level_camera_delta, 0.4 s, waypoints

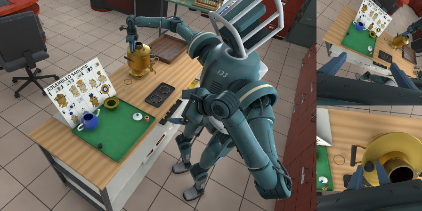R -137 784 1327, 1 100 0, 24 0 97, 32. L 112 523 506, -49 66 56, 44 -36 82, 110. Base. Camera 1056, 5 72 69, 100 -7 0

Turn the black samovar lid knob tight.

R500500500498403500500 L500500500 B500500500
